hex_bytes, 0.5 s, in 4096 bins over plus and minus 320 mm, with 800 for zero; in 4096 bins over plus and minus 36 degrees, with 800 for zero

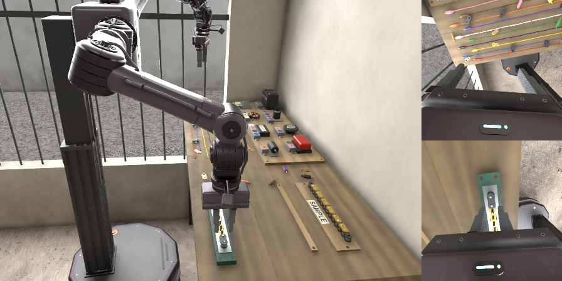R 45 537 611, 0 100 0, -100 0 -9, 25. L -34 306 1481, 0 100 0, -17 0 -99, 110. Base. Camera 596, 1 44 90, 100 -2 0

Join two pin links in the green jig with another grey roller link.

4DC7CB7B680C8099BCC648017FD802800800800000800800800
